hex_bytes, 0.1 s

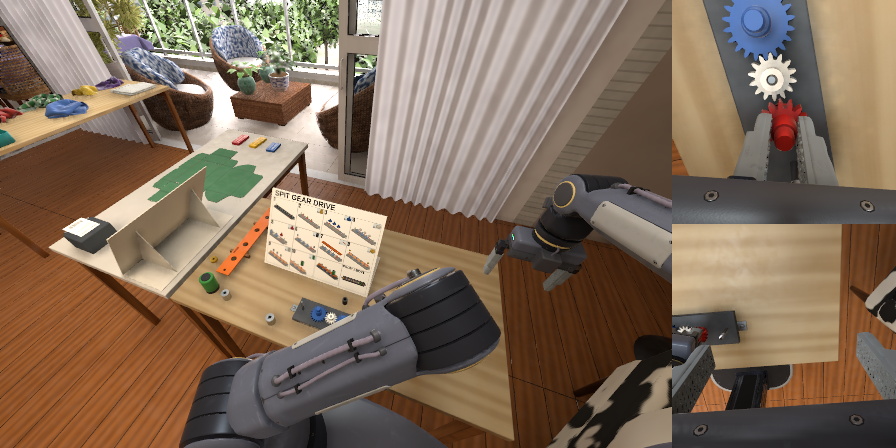R 400 476 313, 0 100 0, 94 0 -35, 110. L 178 756 290, -6 100 6, 62 -1 79, 19. Base. Camera 1598, 0 71 71, 100 0 0

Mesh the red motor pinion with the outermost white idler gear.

8008008008008008000007FA7FF817800800800FFF800800800
